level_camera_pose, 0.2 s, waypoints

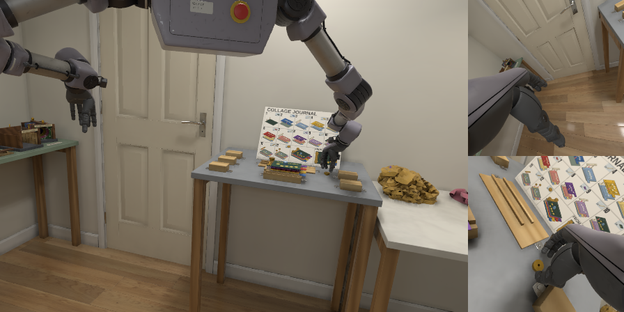R 457 364 1364, 0 100 0, -24 0 97, 38, tips 15 20 124, 23 74 126, 5 73 125, -11 40 66, -27 38 59. L -474 184 1019, 0 100 0, 26 0 -97, 96, tips 15 12 123, 26 -105 124, 5 -106 125, -16 -106 122, -40 -102 103. Base. Camera 400, 2 24 97, 100 -7 0
R614591591500600500476500597038t500500500i500500500m500500500r500500500l500500500 L382546505500600500526500403096t500500500i500500500m500500500r500500500l500500500 B500500500

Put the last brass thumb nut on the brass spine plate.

R614592591500600500476500597038r500500499
